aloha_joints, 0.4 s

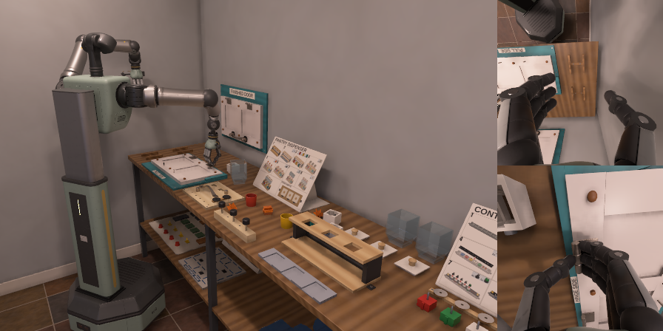R joints 87 61 -110 91 -68 2 -28, 490 -406 892, -6 5 -100, -85 53 7, 5, tips 0 -16 144, 23 7 146, 0 7 146, -23 8 146. L joints 140 18 -133 82 -76 49 12, 578 190 1272, -1 0 -100, 63 77 -1, 76, tips 0 48 145, 23 -46 147, 0 -46 146, -23 -46 147. Torso joints 822. Base. Camera -1442 -1523 1619, 86 39 -32, 41 -91 0
[2.438, 0.322, -2.319, 1.436, -1.325, 0.860, 0.215, 0.60, 0.000, 0.048, 0.145, 0.023, -0.046, 0.147, 0.000, -0.046, 0.146, -0.023, -0.046, 0.147, 1.510, 1.056, -1.920, 1.585, -1.191, 0.032, -0.484, 0.04, 0.000, -0.016, 0.144, 0.023, 0.007, 0.146, 0.000, 0.007, 0.146, -0.023, 0.008, 0.146, 0.822, 0.000, 0.000, 0.000]

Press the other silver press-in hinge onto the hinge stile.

[2.439, 0.323, -2.319, 1.438, -1.325, 0.859, 0.216, 0.61, 0.000, 0.048, 0.144, 0.023, -0.046, 0.147, 0.000, -0.046, 0.146, -0.023, -0.046, 0.147, 1.492, 1.041, -1.920, 1.564, -1.179, 0.033, -0.473, 0.00, 0.000, 0.011, 0.129, 0.023, -0.011, 0.137, 0.000, -0.008, 0.138, -0.023, -0.007, 0.139, 0.823, 0.000, 0.000, 0.000]
